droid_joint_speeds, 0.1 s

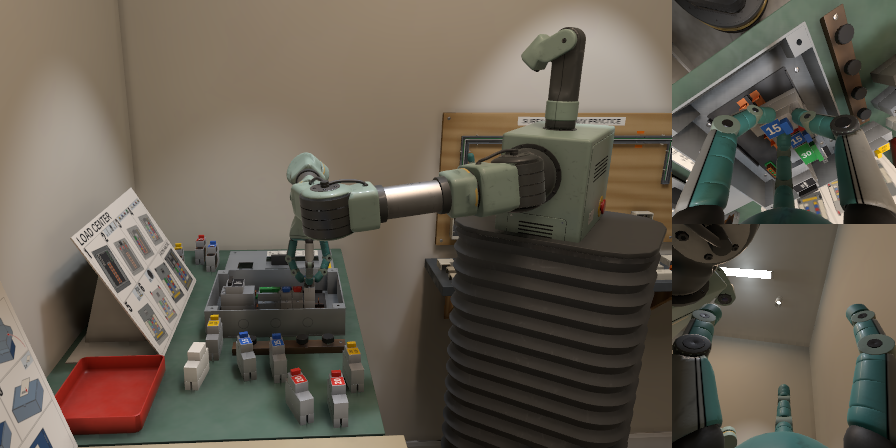R joints -19 20 -11 136 -151 -77 -24, 205 -203 345, -1 15 99, 90 -43 7, 142, tips 0 -82 147, 71 41 147, -71 41 147. L joints 80 50 -81 103 -141 128 135, 467 302 108, -10 13 -99, -60 78 16, 22, tips 0 18 145, 17 -9 146, -17 -10 146. Torso joints 386. Base. Camera -260 1302 604, 52 -80 -29, -84 -55 1

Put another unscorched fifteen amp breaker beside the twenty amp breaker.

[0.00, 0.00, 0.00, 0.00, 0.00, 0.00, 0.00, 0.00, 0.000, 0.000, 0.000, 0.000, 0.000, 0.000, 0.000, 0.000, 0.000, -0.07, -0.01, 0.01, -0.02, -0.02, -0.06, 0.02, 0.95, 0.000, 0.000, 0.000, 0.000, 0.000, 0.000, 0.000, 0.000, 0.000, 0.000, 0.000, 0.000, 0.00]
